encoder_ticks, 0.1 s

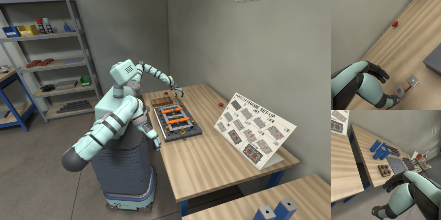R joints 157 118 -105 138 -145 137 -150, 363 -378 240, 0 -1 -100, 76 -65 1, 45, tips 13 10 104, 18 68 105, 3 68 105. L joints 89 115 -97 118 75 -47 75, 461 489 22, 0 0 -100, -94 -35 0, 40, tips 13 -13 104, 18 -66 105, 3 -66 105. Torso joints 163. Base. Camera 494 -887 762, -11 83 -54, 99 9 -5
3829,3393,856,3617,394,3610,339,45,13,10,104,18,68,105,3,68,105,3062,3360,946,3393,2899,1513,2897,40,13,-13,104,18,-66,105,3,-66,105,163,0,0,2048

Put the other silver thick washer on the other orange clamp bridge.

3829,3393,856,3616,395,3609,340,45,13,10,104,18,68,105,3,69,105,3052,3351,939,3391,2874,1525,2913,40,13,-13,104,18,-65,105,3,-65,105,163,0,0,2048
